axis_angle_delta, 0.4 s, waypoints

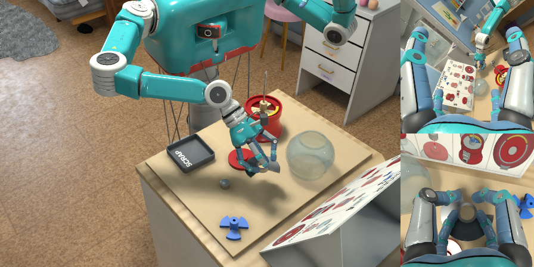R 656 -222 116, 70 20 -69, -26 -82 -50, 36, tips 0 -21 120, 18 0 119, 0 28 122, -28 0 122. L 375 118 409, 35 -93 -7, -93 -35 0, 126, tips 0 73 123, 73 0 123, 0 -73 123, -73 0 123. Camera 1170 -707 863, -64 37 -68, 53 85 -4

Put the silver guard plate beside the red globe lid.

right position: 1.7 -1.3 -6.3; rotation: 0.05 -0.11 -0.99 3.1; gripper: 2.1; thumb: 0.0 0.0 0.0; index: 0.0 0.0 0.0; middle: 0.0 -1.2 -0.4; ring: 1.2 0.0 -0.3
left position: 0.0 0.0 0.0
